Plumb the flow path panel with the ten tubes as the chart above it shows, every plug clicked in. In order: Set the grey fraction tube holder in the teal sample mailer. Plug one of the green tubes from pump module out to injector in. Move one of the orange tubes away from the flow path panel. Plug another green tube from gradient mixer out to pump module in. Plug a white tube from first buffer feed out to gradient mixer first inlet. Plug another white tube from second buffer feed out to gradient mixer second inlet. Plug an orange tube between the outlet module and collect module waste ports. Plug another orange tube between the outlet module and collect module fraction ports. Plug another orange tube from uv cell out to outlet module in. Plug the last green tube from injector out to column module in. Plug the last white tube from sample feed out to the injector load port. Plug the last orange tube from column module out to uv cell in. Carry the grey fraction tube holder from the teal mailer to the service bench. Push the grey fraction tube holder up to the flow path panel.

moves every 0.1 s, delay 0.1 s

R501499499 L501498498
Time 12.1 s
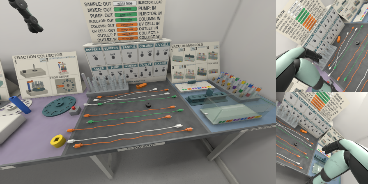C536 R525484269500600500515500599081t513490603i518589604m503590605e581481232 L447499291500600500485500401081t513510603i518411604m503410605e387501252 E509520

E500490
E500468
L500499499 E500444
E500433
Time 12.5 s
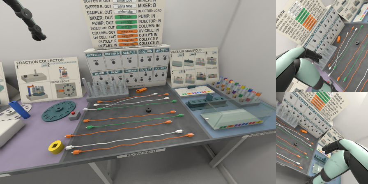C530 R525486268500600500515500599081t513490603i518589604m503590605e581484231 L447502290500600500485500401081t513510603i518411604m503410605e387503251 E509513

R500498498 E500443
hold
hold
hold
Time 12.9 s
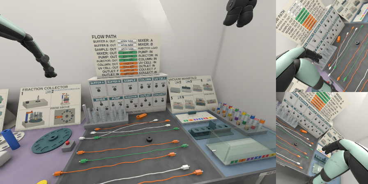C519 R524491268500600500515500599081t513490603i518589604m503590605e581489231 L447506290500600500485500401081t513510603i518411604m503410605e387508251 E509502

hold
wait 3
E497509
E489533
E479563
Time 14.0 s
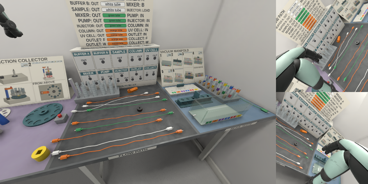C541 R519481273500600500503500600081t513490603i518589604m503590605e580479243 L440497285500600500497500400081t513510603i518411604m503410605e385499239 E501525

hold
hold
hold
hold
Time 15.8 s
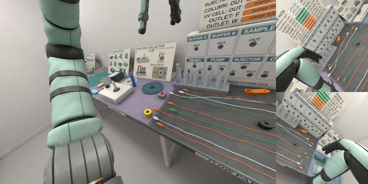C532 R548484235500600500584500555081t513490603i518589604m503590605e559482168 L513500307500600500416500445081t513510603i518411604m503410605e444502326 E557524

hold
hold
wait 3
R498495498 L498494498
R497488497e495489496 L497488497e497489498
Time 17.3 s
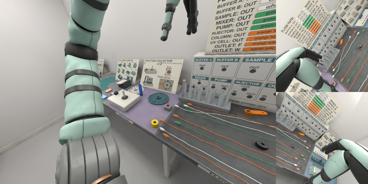C530 R558487240500600500585500553081t513490603i518589604m503590605e558482167 L525502313501600500415501447081t513510603i518411604m503410605e452502329 E558524

R499480499e495478496 L499480498e496479498
R500478499e494477497 L500479499e498478497
R501479499e495478497 L501479500e498478497
R502481500e496479498 L501480500e498479498
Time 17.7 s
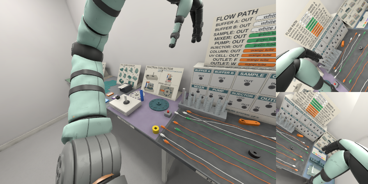C528 R564489243500600501585499553081t513490603i518589604m503590605e561484169 L531505317501600500415501448081t513510603i518411604m503410605e458504332 E558524

R502481500e496479498 L502481500e499480498
R502485500500500500500e498480497 L502485499500500500500e498481499
R501491500e500485497 L501490499e498486501
R501496499500500501500e501493499 L500496499500500500500
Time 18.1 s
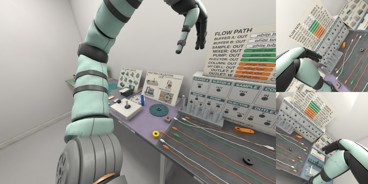C527 R569493246500600500585500552081t513490603i518589604m503590605e564485170 L537508320501600500415501448081t513510603i518411604m503410605e461506334 E558524

R501499499
R501499499500500500500
L500497499
R498497498 L499497498500500500500
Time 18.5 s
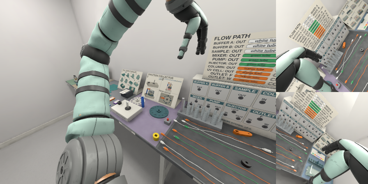C527 R570494247499600500585501552081t513490603i518589604m503590605e564486170 L537509320500600500415500448081t513510603i518411604m503410605e461506335 E558524

hold
L498498498t500504499i500495498m500498499
Lt499511494i500488493m500491495
Lt500516490i500484490m500486491
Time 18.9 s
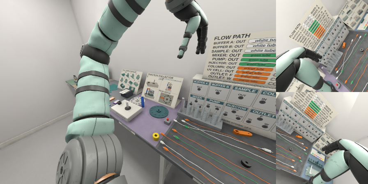C527 R570493247500600500585500552081t513490603i518589604m503590605e564485170 L537509320501600500415500448081t512515602i518406602m503408604e461506335 E558524

Lt500516488i500485489m500485490
Lt500511491i500488491
Li500491492m500492493
Li500494494m500495496
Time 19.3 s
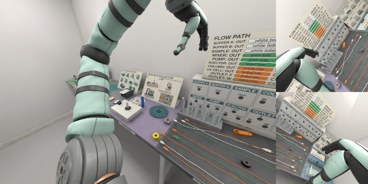C527 R570493247500600500585500552081t513490603i518589604m503590605e564485170 L537509320500600500415500448081t512530590i518393594m503392593e461506335 E558524

Lt501501499i500496495
Li500496495
Li500496495
Li501497496
Rt500497499i500504498m500501499 Li501497496
Rt500490495i500511494m500507496 Li501497496
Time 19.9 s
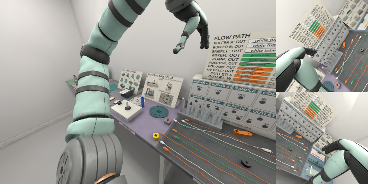C527 R570493247500600500585500552081t513489603i518590604m503590605e564485170 L537509320500600500415500448081t513531589i518390592m503389591e461506335 E558524

Rt500484490i500517489m500515491 Li500497496
Rt500484488i500518487m500515490 Li500498497
Rt499489490i500515488m500514489 Li500498497
Rt499494494 Li500498497
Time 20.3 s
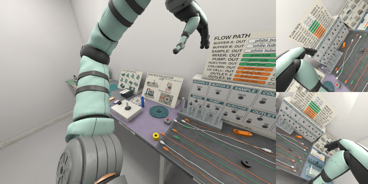C527 R570493247500600500585500552081t512472592i518607593m503606594e564485170 L537509320500600500415500448081t513531589i518390592m503389591e461506335 E558524

Rt500497497i500503496 Li500498497
Ri500500499m500502499 Li500498497
Li500498496
hold
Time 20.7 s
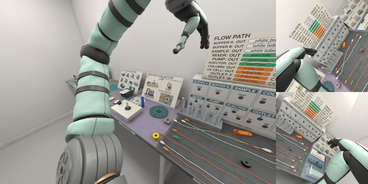C527 R570493247500600500585500552081t512469589i518610589m503611591e564485170 L537509320500600500415500448081t513531589i518389591m503389591e461506335 E558524

hold
R499500499 Li500501500
R500502502502500502500
R500505506504500506500e506504502
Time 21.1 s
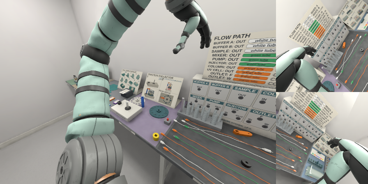C527 R570494247498600501585501552081t512469589i518610589m503611591e565486170 L537509320501600500415500448081t513531589i518389589m503389591e461506335 E558524

R500509510505501510500e509505502
R500513514507502514500e513507503
R498515518510503518500e517510502
R495517521512505524500e520513503
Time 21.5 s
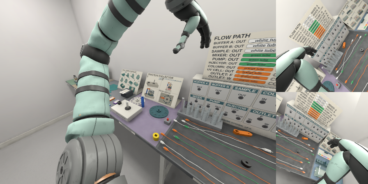C527 R569500254478597512585513551081t512469589i518610589m503611591e570489171 L537509320500600500415500448081t513531589i518390590m503389591e461506335 E558524

R492517523513506530500e522515503
R491515524513509535500e524518502
R490511525513513542500e526521502
R490506525512517550500e527525500
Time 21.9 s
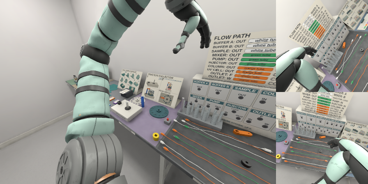C527 R564506267437569535576547544081t512469589i518610589m503611591e580496172 L537509320501600500415500448081t513531589i518390590m503389591e461506335 E558524

R494500524510520557500e527527499
R501493522507523563500e527530497
R512488520502526569500e527533495
R526488517498527575500e525535494
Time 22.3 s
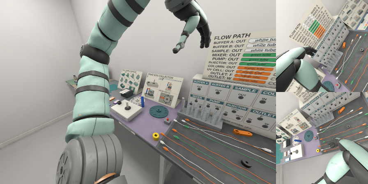C527 R563503277422503562531588535081t512469589i518610589m503611591e591509171 L537509320500600500415500448081t513531589i518390590m503389591e461506334 E558524

R542491514494527581500
R556500511491526585500
R566513506489525587500
R572529501487523588500
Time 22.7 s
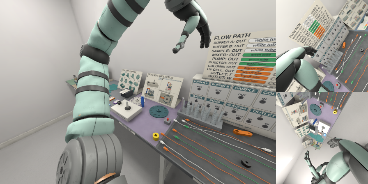C527 R586499284492450586434568533081t512469589i518610589m503611591e599524167 L536509320500600500415500448081t513531589i518390590m503389591e461506334 E558524

R573544495487522588500
R568559489489522587500
R559571482490523585500e507537484
R547578477491523581500e504533484
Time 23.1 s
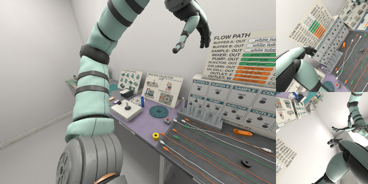C527 R619524281559509580426465558081t512469589i518610589m503611591e603539160 L536509320501600500415500448081t513531589i518390590m503389591e460506335 E558524

R534580473493524575500e501527484
R521580470493525569500e499523484
R511574468492525562500e498521485
R501568467492524555500e497519485
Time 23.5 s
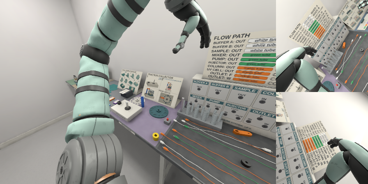C527 R632566266528579554527439574081t512469589i518610589m503611591e602550152 L536509320500600500415500448081t513531589i518390590m503389591e460506335 E558524

R494559469492523548500e497516488
R491549471492521540500e497513490
R489540475493518532500e497510492
R489531479494514525500e497508493
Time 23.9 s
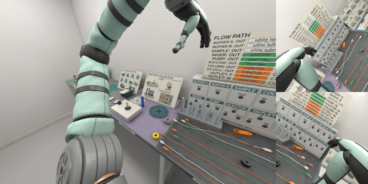C527 R627590253489590543577480561081t512469589i518610589m503611591e601556147 L536508320500600500415500448081t513531589i518390590m503389591e460506335 E558524

R490521484495511519500e498506495
R493513490496507512500e499504497
R496505495498503505500
R498500499499501501500
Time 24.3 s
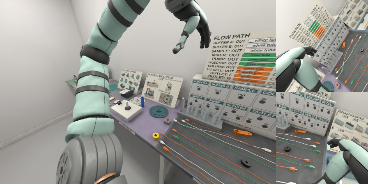C527 R624597249476588541585499552081t512469589i518610589m503611591e600558145 L537509320500600500415500448081t513531589i518390590m503389591e461506335 E558524

hold
hold
hold
R499498499
L500501499
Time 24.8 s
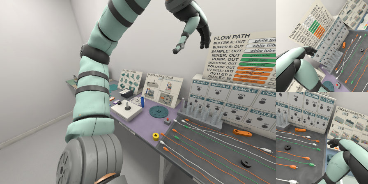C527 R624597248476588540586500552081t512469589i518610589m503611591e600558145 L537509320500600500415500448081t513531589i518390590m503389591e461506335 E558524

L502506500499500499500
L506515501498500499500
L511527503497500498500
L515537504495500497500
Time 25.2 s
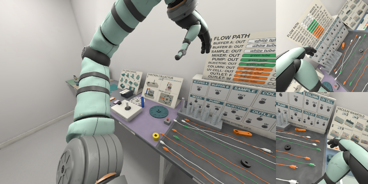C527 R624597248476588540586500552081t512469589i518610589m503611591e600558145 L541519321503600496415500448081t513531589i518390590m503389591e460510337 E558524

L518543505494500496500
L520546505494500496500
L520547504494500496500
L519547504494500496500
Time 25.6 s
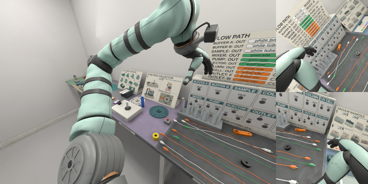C527 R624597248476588540586500552081t512469589i518610589m503611591e600558145 L550540322508599487415500448081t513531589i518390590m503389591e460518342 E558524

L520547504493500496500
L520547504493500495500
L520547504493500495500
L520547504493500495500
